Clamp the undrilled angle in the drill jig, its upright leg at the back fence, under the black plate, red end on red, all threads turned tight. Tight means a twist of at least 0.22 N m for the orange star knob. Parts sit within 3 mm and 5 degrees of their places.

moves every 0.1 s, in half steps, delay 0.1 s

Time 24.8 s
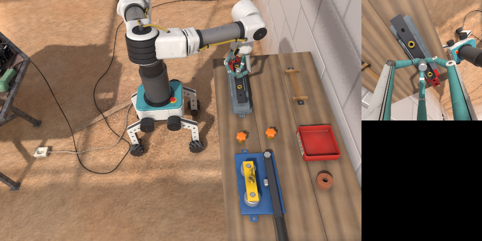C553 R533730478496600507448492585009t500491699i509506699m490507699e455647436

R497504503
R497504503
R496504502
R496502502
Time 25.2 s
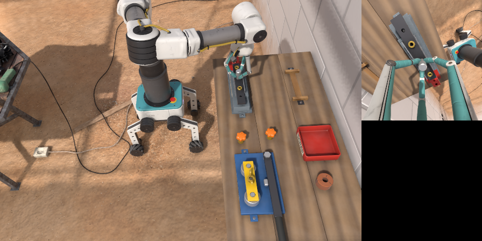C553 R533732478496600507448492585009t500491699i509506699m490507699e455647436

R498498501
hold
R501492502
R500492504
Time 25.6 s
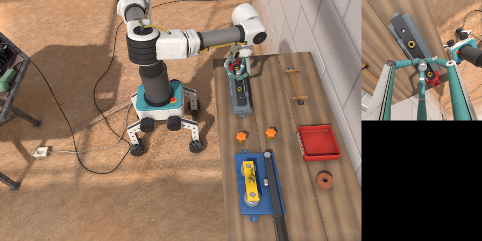C553 R533733478496600507448492585009t500491699i509506699m490507699e455648436

R498494505i479491491m525487488
R496494506
R493494503
R495494502
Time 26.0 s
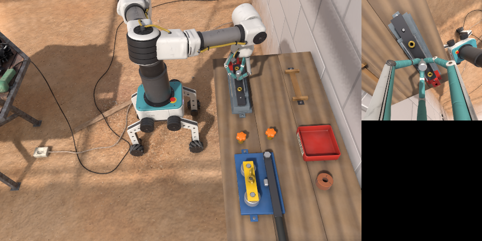C553 R533733478496600507448492585009t500491699i509506699m490507699e456647436

R496500502
R499502503e502510499
R499506503
R499504503
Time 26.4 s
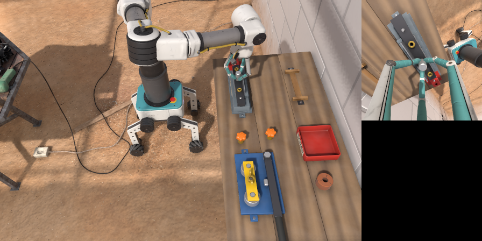C553 R533734478496600507448492585009t500491699i509506699m490507699e456648436

hold
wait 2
R496498502t500507498i488495496m514492494
Rt500501500i499500500m501499500
Rt500499500i501500500m499500500
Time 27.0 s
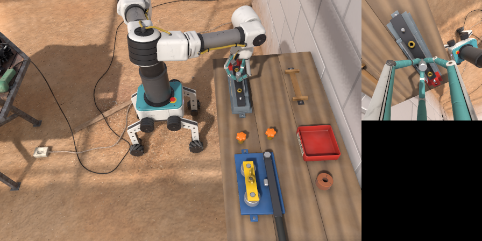C553 R533735478496600507448492585009t500491699i509506699m490507699e456648436

Rt500499500i501501500m499501500
Rt500498499i502501499m499501499
Rt500497500m498501500
Rt500492500i506503500m494503500
R499496503m495502500
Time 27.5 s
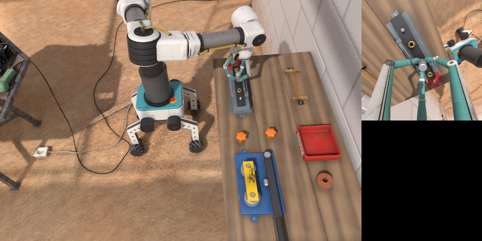C553 R533735478496600507448492585016t500487699i512508699m487509699e456649436

Rt500494501
hold
Rt500497501i501500500
Rt500496501
hold
Rt500496501
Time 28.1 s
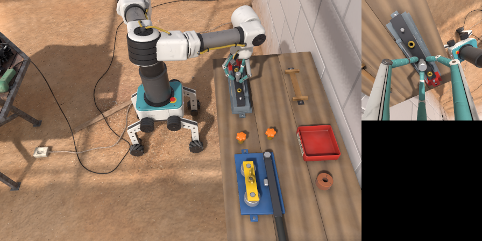C553 R533735478496600507448492585026t500482699i517510699m483511699e456649436

Rt500496501
R500496500t500492501i503501500m497501500
R499484498t500485500i508504500m492504500
R498468492t500478500i511506500m489506500
R500450476499494498500t500478500
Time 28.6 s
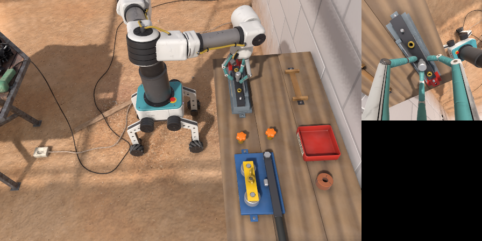C553 R532734478496600507448492585037t500476699i522513699m478513699e455649436

R501442453499480498500t500481501
R498452419497454499500t500492501
R491466394497426499500t500506500
R488482378497402497500t500510500
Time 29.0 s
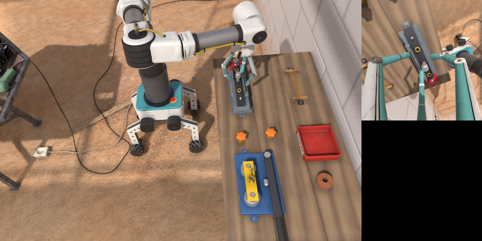C553 R533726466496600506431493572059t500458700i529516699m471517699e451651435

R487494372496386495500t500508500
R488502373495376494500t500504500
R487504376495372494500
R487504376498370495500
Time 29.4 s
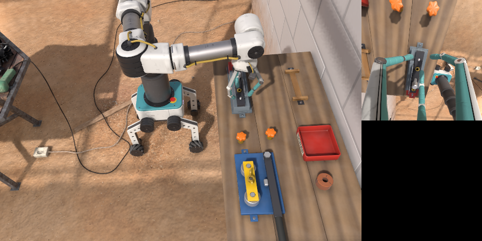C553 R532725447496600502403496523054t500466699i529516699m471517699e447657433

R487504376498374495500
R488506378498382495500
R489510384498396495500
R489516399498418496500
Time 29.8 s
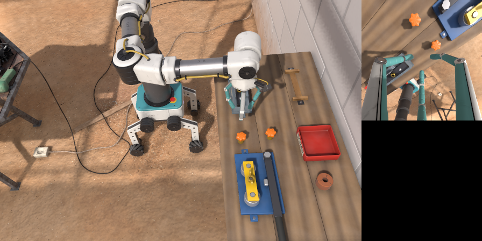C553 R531727424499600500414500449054t500466699i529516699m471517699e442664432

R491520423499442498500
R494522452499464498500
R495520476
R497512493
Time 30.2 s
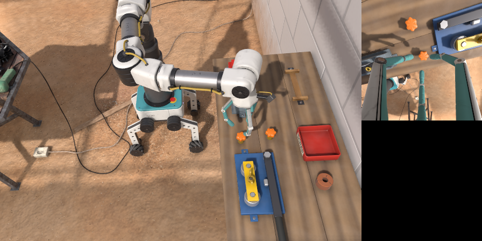C553 R530731413500600501431501428054t500466699i529516699m471517699e442665432

hold
hold
R497498503
hold
hold
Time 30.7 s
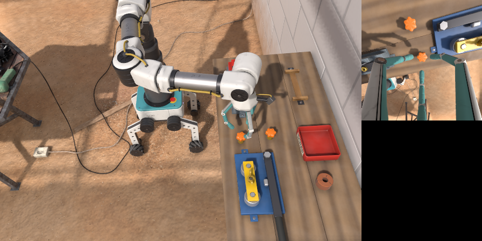C553 R530732413501600500431501427054t500466699i529516699m471517699e442665432

R497502503
R496512502
R496526502
R496542500499502503500
R496548500499504503500
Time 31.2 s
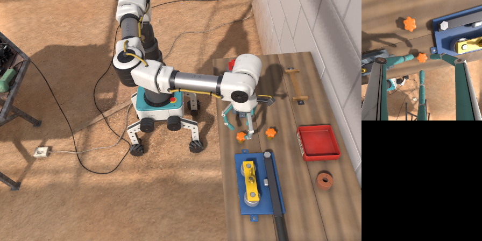C553 R530734413501600500431501427054t500466699i529516699m471517699e442665432

R498544501
R496536502t500506500i495497500m505497500
R496526502t500512500i490494500m510494500
R495516502t500512500i490494500m510494500
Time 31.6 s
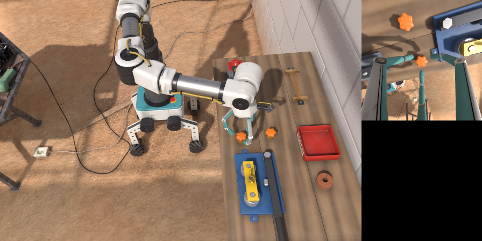C553 R530743412499600500430499429048t500470699i527515699m474515699e443664433

Rt500511500i490494500m510494500
Rt500505498i493496498m507496498
R495498504t500521492i473485488m528483488
Rt500536483i455475474m546472473
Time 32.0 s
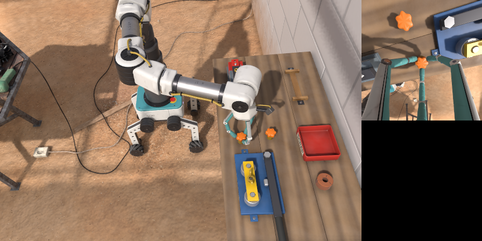C553 R530744412500600500430499429031t500478699i519510700m481512700e443664433

Rt500531487i462479480m540475479
Rt500527489i465481483m537476480
Rt500526490m537474480
hold
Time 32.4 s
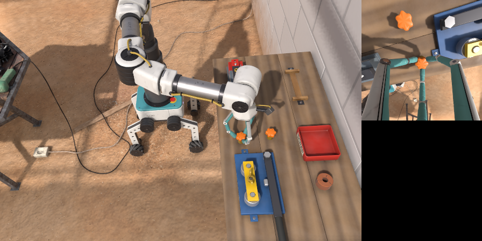C553 R530744412499600500430499429028t500480697i517509698m482513699e443664433

Ri465482483
R495494502
R495486502
R497476503
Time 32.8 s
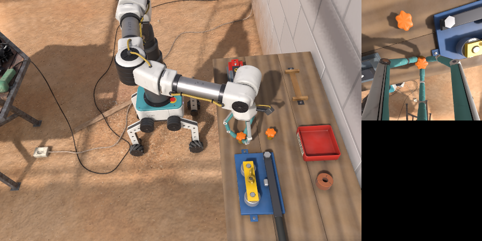C553 R530744412499600500430499429028t500480697i517509698m481512699e443664433

R497460503
R497450503
R495444504t500529489i462481481m539472478
R495446504t500533487i457479477m544469474
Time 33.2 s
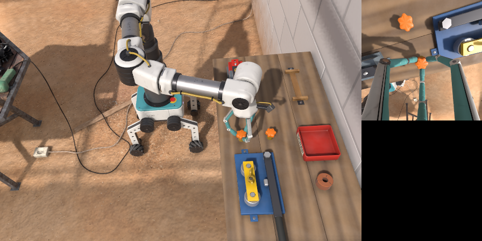C553 R530739412500600500430500429028t500480697i517509698m481512699e443664433

R495458504t500537484i453476473m548467469
R497468503t500539483i451475471m551466467
hold
hold
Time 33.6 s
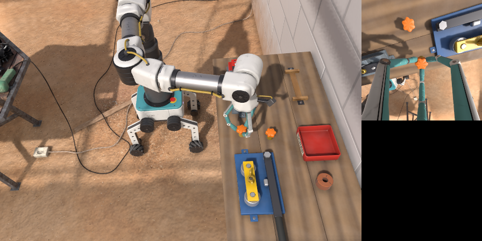C553 R530732412500600500430500429028t500480697i516510698m481512699e443663433

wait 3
R495496504
hold
hold
R495494504
R494482507500494500500
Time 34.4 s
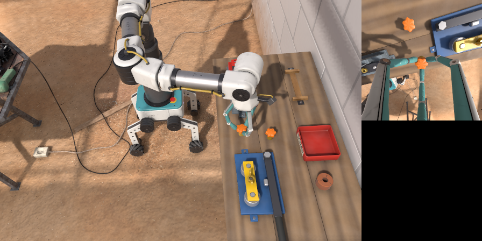C553 R530732412499600500430499429028t500480697i516510698m481512699e443663433

R496468515500484500500
R499454536500458500500
R500450557500430500500
R502456576499400498500
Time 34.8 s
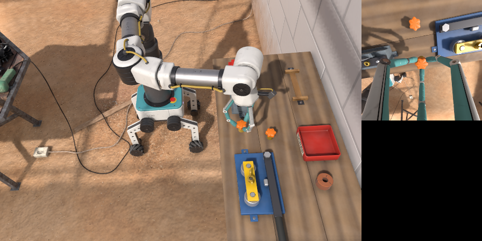C553 R530727415499600500440499420028t500480697i516510698m481512699e443663433

R502468587500382500500
R503480589502372499500t500538484i452476472m550465467
R503488589502368499500
R504492586502366499500
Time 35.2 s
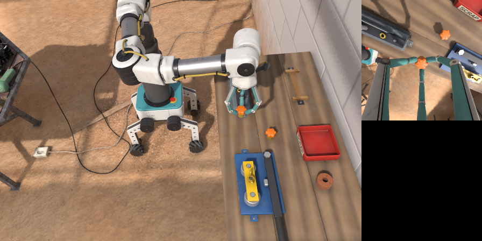C553 R531723431500600500512500401028t500480697i515510697m480511699e442663433

R502496587500366500500
R503498589500370500500i458473475m555470466
R503502589501378502500t499538484i465471478m560475466
R505508583503396501500t499537484i474468481m565482466
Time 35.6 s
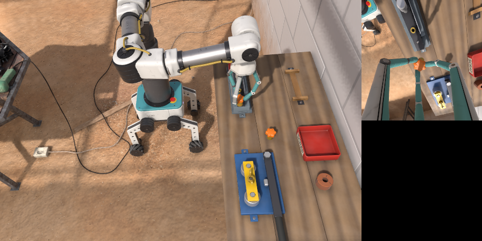C553 R532723443500600499570499429030t500482697i501516694m470500699e443661433

R503516573501416502500t499535485i481461482m569488466
R501522550502444499500t499533486i484457482m570491465
R498522529502470499500t498533486i484455482m571492465
R499516512502488499500t498534486i483454480m571492464
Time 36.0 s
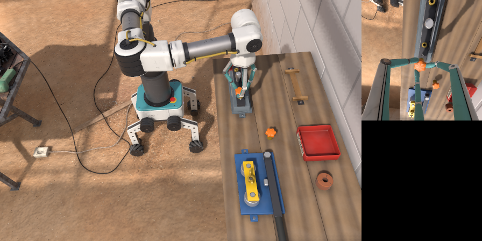C553 R532726454500600500595500469028t500482697i511514698m476509699e446656433

Rt498535485i466458473m566480461
Rt499531486i444495475m528458475
Rt500508498i478514498m487483512
Rt500467518i531532524m456516530
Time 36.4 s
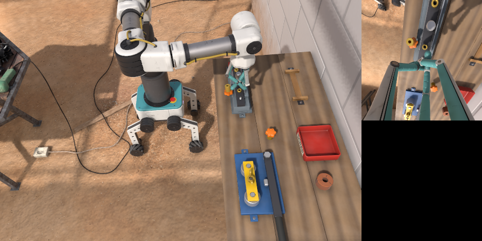C553 R533727455500600500595500470046t500518681i482472674m537494668e446656433

Ri533531523m456517526
Ri530529518m459517520
Rm478507509
Ri502508502m490499503
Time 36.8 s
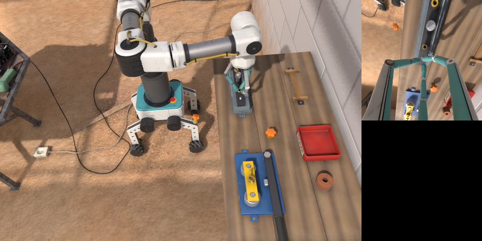C553 R533727455500600501595500470018t500485700i515504699m490512699e446656433

Rt500499500
hold
hold
hold
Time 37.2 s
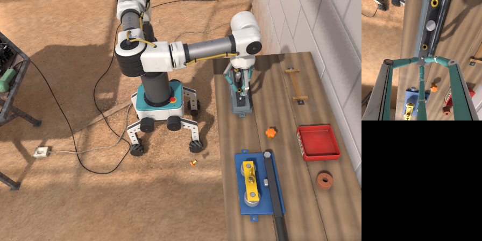C553 R533727455500600501595500470020t500484700i514508699m486509699e446656433

hold
hold
hold
hold
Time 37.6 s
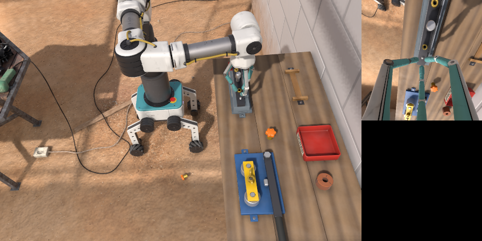C553 R533727455500600501595500470020t500484700i514508699m486509699e446656433

hold
hold
hold
hold
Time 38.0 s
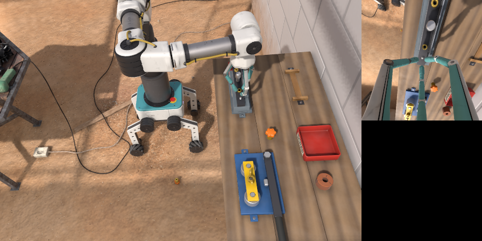C553 R533727455500600501595500470020t500484700i514508699m486509699e446656433

R495484502t500497500i502502500m498501500
R485468500t500492500i507505500m493504500
R460456499500504500500t500491500i508505500m492504500
R435452497500508500500
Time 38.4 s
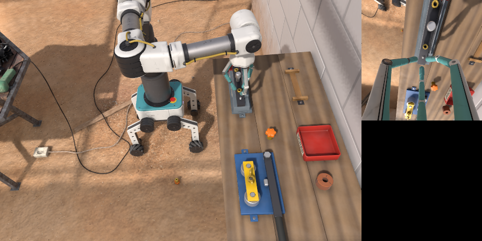C553 R531724454500600500595500470034t500477700i520512699m480512699e444659433

R415466497500514500500t500497500e458644504
R410478495500516500500e452636511
R407490494499518503500e441596511
R406494492499518503500e427552509
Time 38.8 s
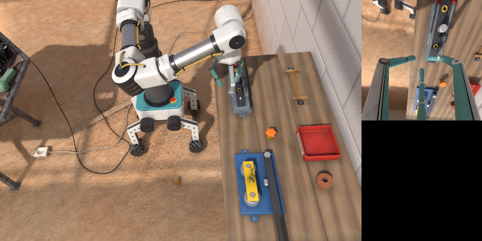C553 R519720453501600501593499463040t500474700i523513699m477513699e439677433

R406496492499520503500e417520507
R407498494499520503500e411506508
R398502494499524503500e398508513
R383510494498528501500e379512524
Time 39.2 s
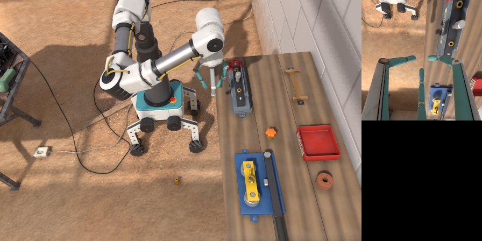C553 R502720451500600501588500452040t500474700i523513699m477513699e422684435

R370522494498534501500e365524537
R364536496498538501500e359534551
R370554500501542502500e363548565
R381570504501542502500
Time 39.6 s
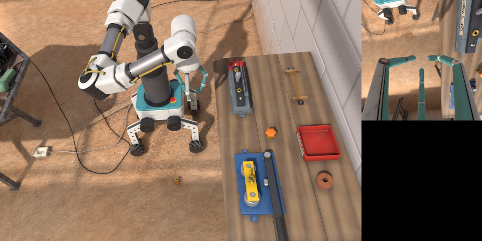C553 R483724450501600500578499437040t500474700i523513699m477513699e405688439

R394590509501544502500
R409604513500546500500
R426618516500546500500
R443626520500548500500
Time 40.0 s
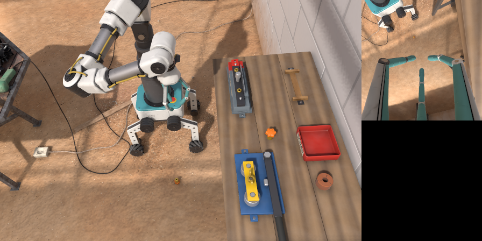C553 R466739450501600500559500419040t500474700i523513699m477513699e384697452

R459630521500548500500
R471634522498548501500
R478636523500548500500e469556571
R482638524500548500500e478560572
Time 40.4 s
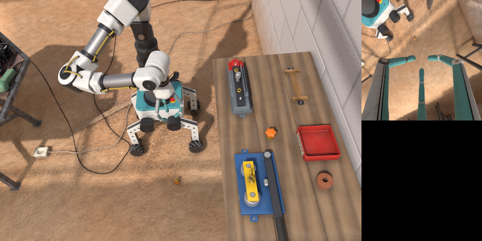C553 R458764454500600500532500405040t500474700i523513699m477513699e371708469

R482638524500548500500e483562574
R485636525500550500500e488562576
R485636525498550501500e493562576
R485638525497548499500e499562580
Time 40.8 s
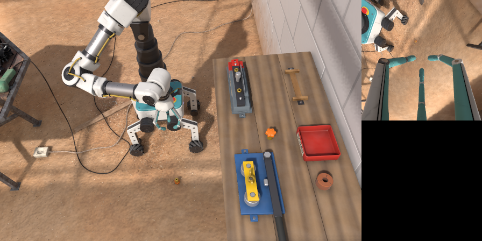C553 R456785457500600500507500400040t500474700i523513699m477513699e369715478

R483638525499548498500e505560579
R482638524499546498500e509560582
R482638524500546500500e514560579
R484638523498544501500e522558578
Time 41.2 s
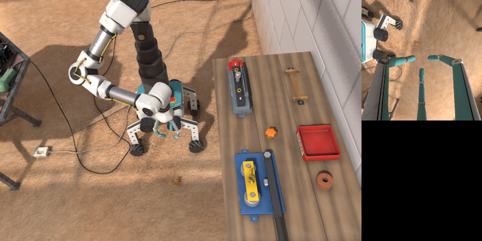C553 R452811461500600500477500403040t500474700i523513699m477513699e369728495

R485638525498544501500e527556573
R485638525498542501500e531552572
R482638524500540500500e535550567
R484638523499538498500e541548560
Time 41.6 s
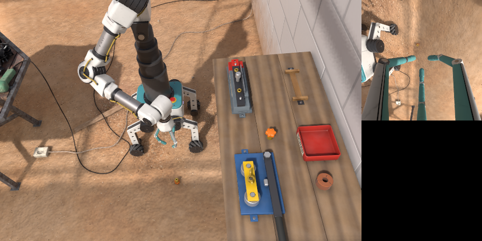C553 R450831464500600500456500410040t500474700i523513699m477513699e373735504

R482638524499536498500e545546554
R485638525498534501500e550544547
R484634523498532501500e553542539
R484628523498528501500e555538530
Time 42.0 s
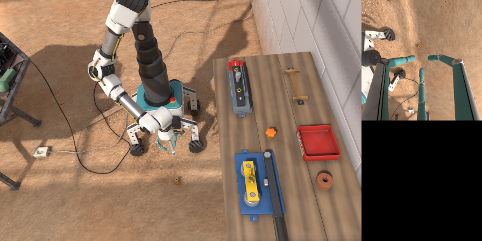C553 R447858468500600500437500423040t500474700i523513699m477513699e382744515

R485614520498524501500e551534521
R489596518499518498500e547528511
R491572513499512498500
R493550510500508500500
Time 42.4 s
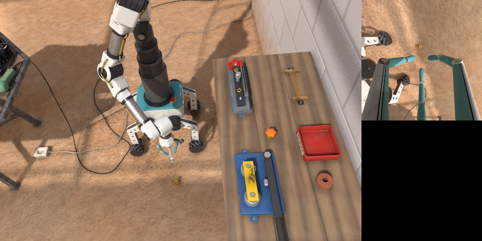C553 R445874471500600500428500430040t500474700i523513699m477513699e388748518

R496530506498504501500
hold
hold
hold
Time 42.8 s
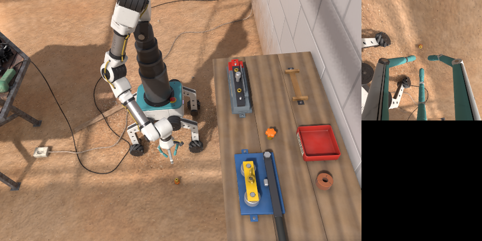C553 R444879471500600500427500432040t500474700i523513699m477513699e391750519

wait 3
R504498498
hold
hold
R502498499
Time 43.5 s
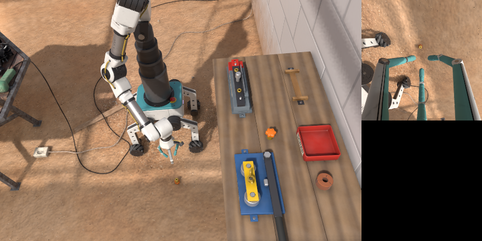C553 R445879471500600500427500432040t500474700i523513699m477513699e391750518

hold
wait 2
R500504500e494500478
R498514501e485502458
R496528500e481508445
